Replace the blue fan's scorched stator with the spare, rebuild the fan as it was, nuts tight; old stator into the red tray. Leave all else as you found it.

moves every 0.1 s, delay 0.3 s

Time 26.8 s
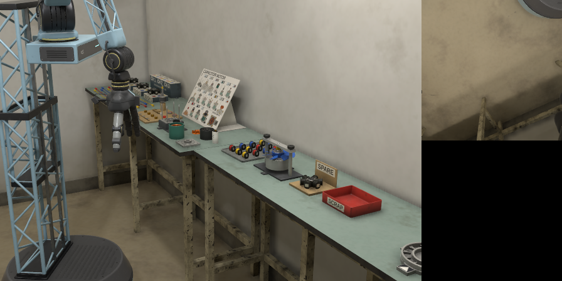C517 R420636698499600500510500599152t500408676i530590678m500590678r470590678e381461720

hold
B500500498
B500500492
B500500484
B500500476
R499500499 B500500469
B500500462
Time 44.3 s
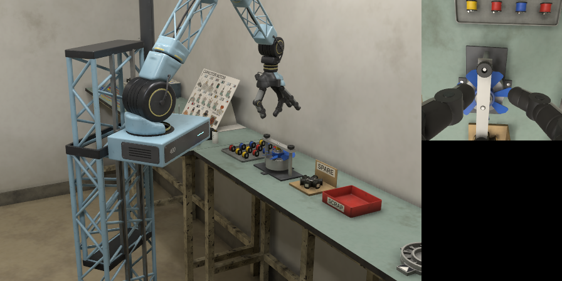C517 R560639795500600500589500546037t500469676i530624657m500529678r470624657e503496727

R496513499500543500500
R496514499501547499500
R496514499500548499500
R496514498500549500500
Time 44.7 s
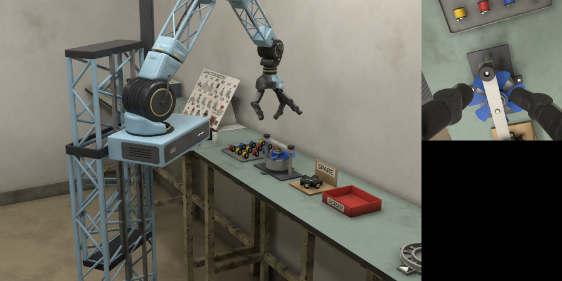C517 R559642795500600500599500510041t500467676i530624657m500531678r470624657e501496730

R496514499500549500500
R496514499500544500500
R497513499500536500500
R498514499500524499500
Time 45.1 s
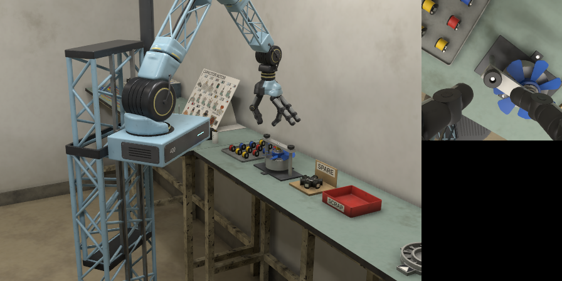C517 R558648795500600500581500442041t500467676i530624657m500531678r470624657e497498737

R499518499500513499500
R499518499500505500500
R500513499
R500508499
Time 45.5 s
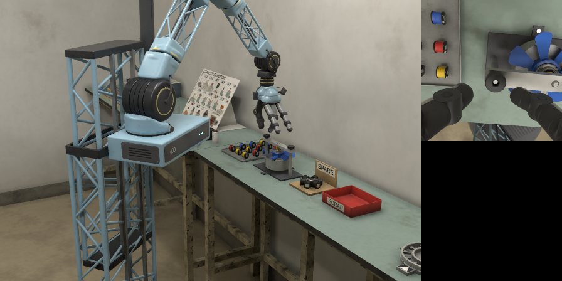C517 R556654794500600499546499411041t500467676i530624657m500531678r470624657e493501744

hold
hold
hold
hold
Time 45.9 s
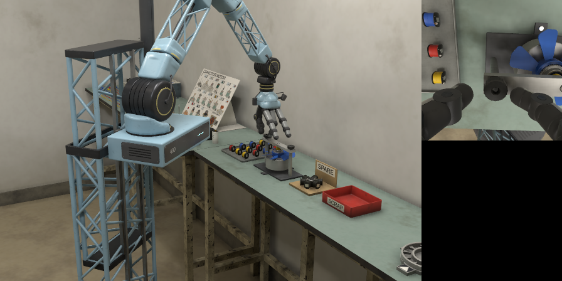C517 R556660794500600499544499410041t500467676i530624657m500531678r470624657e495504747

R500500500
R500501500
R500501500
hold
hold
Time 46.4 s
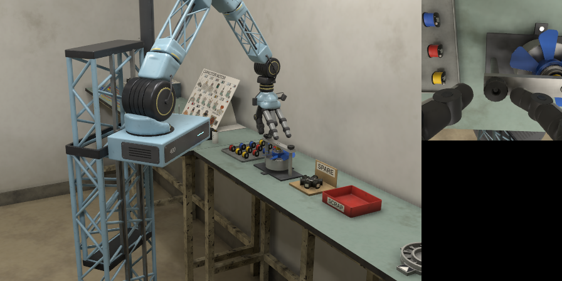C517 R556660794500600499544499410041t500467676i530624657m500531678r470624657e495504747

R500501500
R500502500
hold
hold
hold
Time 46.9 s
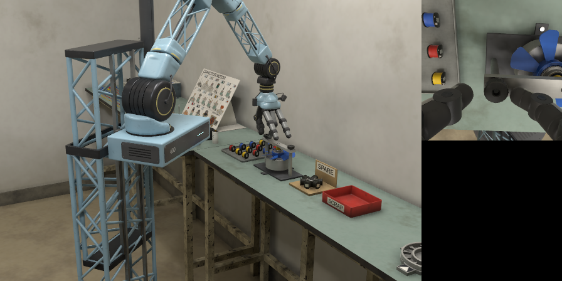C517 R557660794500600499545499410041t500467676i530624657m500531678r470624657e495504747

R500501499
hold
R500501500
hold
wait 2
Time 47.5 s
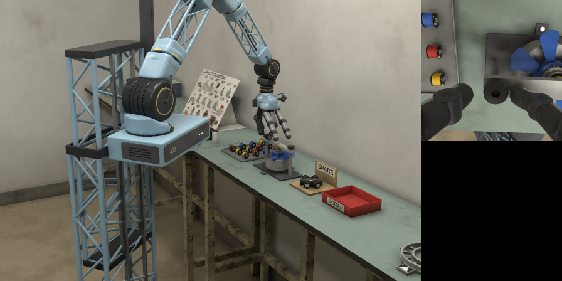C517 R557661794500600499545499410041t500467676i530624657m500531678r470624657e496505747

hold
hold
R500501499
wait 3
R502500498500501500500t500501500m500499500
R503499496500504500500t500506499i500498502m500493499r500498502
R503499497501514500500t500512497i500493506m500483495r500493506
R501499499501525500500t500518495m500475492
R499500500500536500500t500498501i500502498m500505502r500502498
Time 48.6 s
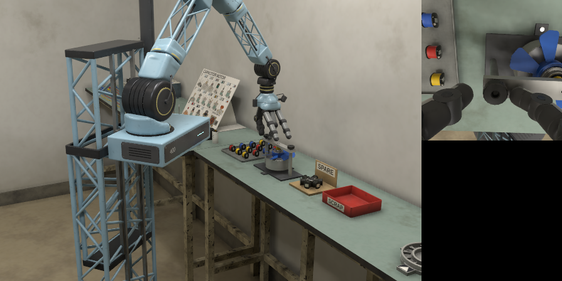C517 R557661794500600499544499410040t500467676i530624657m500530678r470624657e496505748

R499500500500544500500t500494501m500510503
R499500500500548500500t500492502m500512503
R500500499500547500500t500496501m500506501
R500500500500540500500m500501500
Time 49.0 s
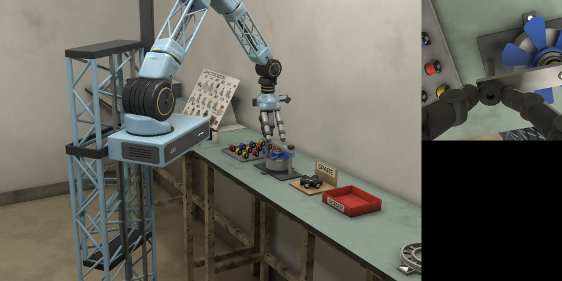C517 R558661793500600500511500401023t500474675i530619662m500520676r470619662e493505750

R500500500500531500500
R500500500500518500500t500501500m500498500
hold
Rm500499500
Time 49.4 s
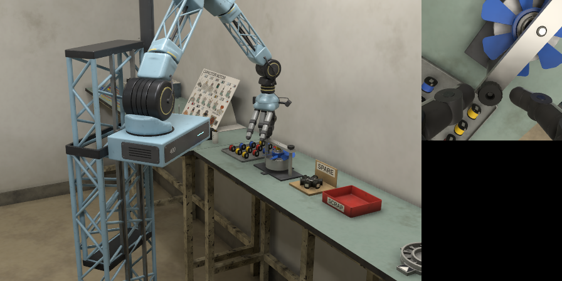C517 R558661793500600500447500415039t500468676i530624657m500531678r470624657e486508757

hold
Rt500502500m500498500
R500499500500499500500t500506500m500494500
R500499500500498500500
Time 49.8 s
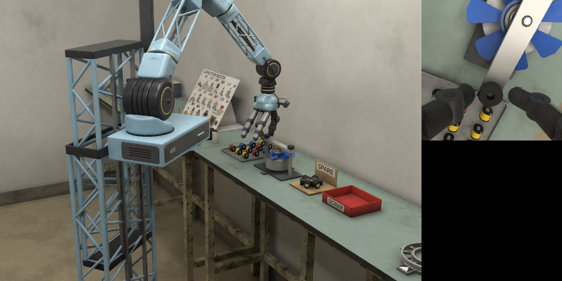C517 R558661793500600500434500425037t500469676i530624657m500529678r470624657e485509758

R500500500500498500500t500506500m500494500
R500500500500498500500t500506500m500494500
R499500499500497500500t500500499m500494500
R499500499500497500500t500504499i500499501m500494498r500499501
R499500499500498500500t500509496i500494505m500487494r500494505
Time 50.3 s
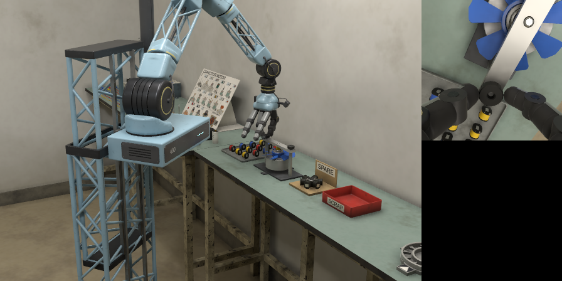C517 R558661793500600500436500423026t500474676i530624657m500523678r470624657e485509758

R500500500500496500500t500516494i500493506m500480491r500493506
R500500500500486500500t500516494i500492506m500480491r500492506
R500499500500474500500i500492506m500480492r500492506
R500499500500462500500i500492506r500492506
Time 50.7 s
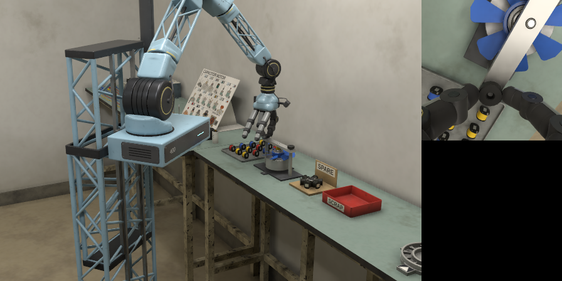C517 R558661793500600500439500421023t500474676i530623658m500521678r470623658e485508758

R500499500500453500500i500492505r500492505
R500499500500448500500i500492505r500492505
R499499500500447500500i500492505r500492505
R499499500500448500500i500492505r500492505
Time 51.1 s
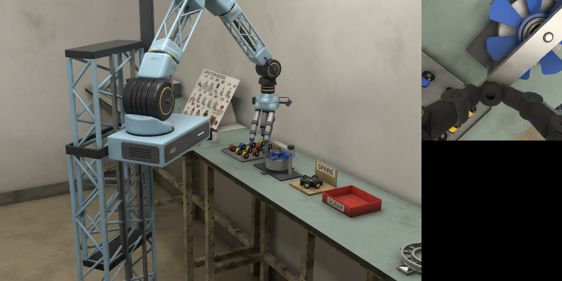C517 R558661793500600500470500405022t500476675i530613666m500520678r470613666e489507754

R500499500500448500500i500492505r500492505
R500499500500448500500
R499499500500448500500
R499499500500448500500
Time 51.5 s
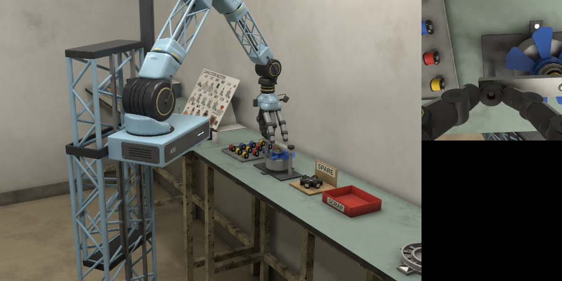C517 R558661793500600499545499411022t500476675i530604672m500521678r470604672e497505747

R499499500500448500500
R500499499500448500500
R499499500500448501500
R499499500500448501500
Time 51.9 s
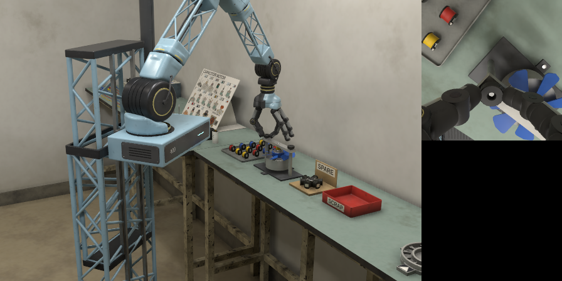C517 R558661793501600500595499468022t500476675i530598675m500521678r470598675e504504740

R499499500500448500500
R499499500500448500500
R500499499500448500500
R500499499500448500500
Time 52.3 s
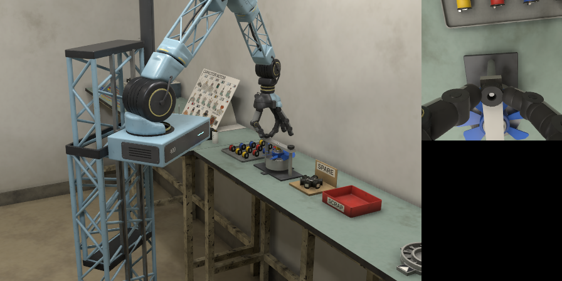C517 R558661793500600500590500543021t500476675i530598675m500521678r470598675e512504732

R499499500500448500500
R499499500500448500500m500478491
R499499500500448500500
R499499500500449500500
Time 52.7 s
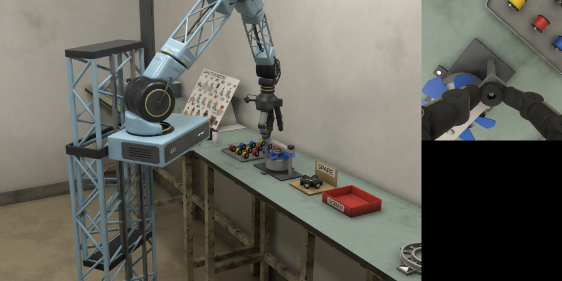C517 R558661793501600500534499594021t500476675i530598675m500521678r470598675e520506724

R499499500499450500500
R499499500499450500500
R499499499500450500500
R499499499500451500500
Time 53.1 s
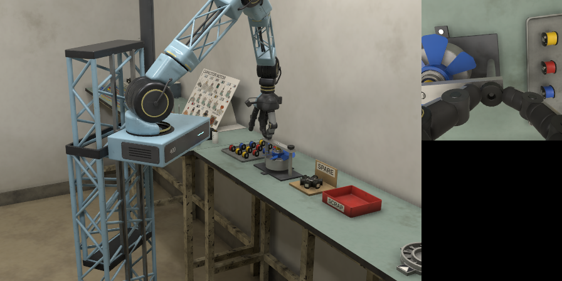C517 R557661793500600501459499591021t500476675i530598675m500521678r470598675e528509716

R499499499500452500500
R500499500500452500500
R499499500500452500500
R499499500500452500500
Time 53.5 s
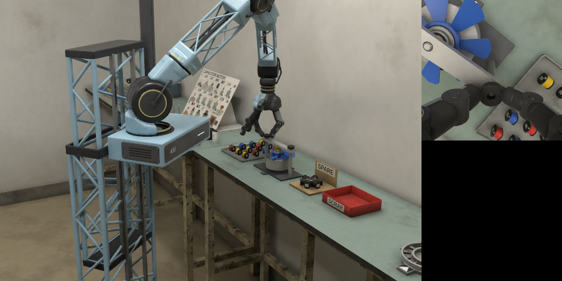C517 R557661793500600500408500540021t500476675i530598675m500520678r470598675e536514709

R499499500500453500500
R499499499500454500500
R499499499500457500500
R499500500500462500500
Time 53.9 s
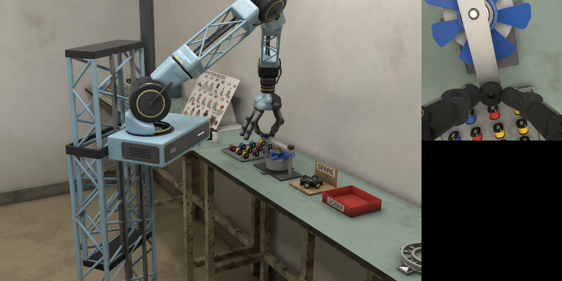C517 R557661793500600500405500470021t500476675i530598675m500520678r470598675e543521703

R499499500500472500500
R499499500500486500500
hold
hold
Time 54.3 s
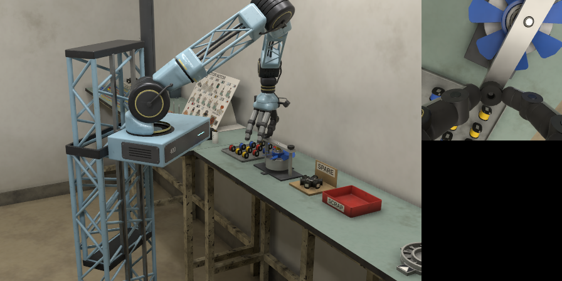C517 R558661793500600500441500419021t500476675i530598675m500520678r470598675e549527697

R499499500500501500500t500512496m500482493
R499499500500502500500t500505499m500492498
R499499500500503500500t500499500m500500501
R499499499500505500500m500501500
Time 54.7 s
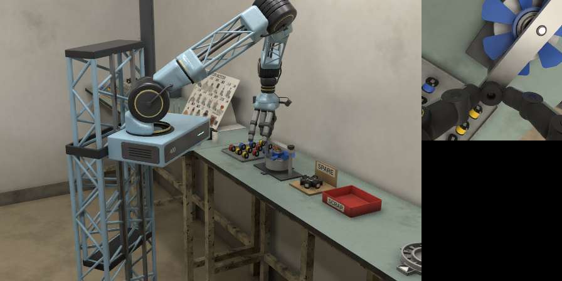C517 R558660793500600500452500412021t500476675i530598675m500521678r470598675e550528696

R499500499500514500500
R499500500500525500500t500500499m500501499
R500500500500536500500t500499499m500502499
R501500499500544500500t500496500i500506497m500506500r500506497
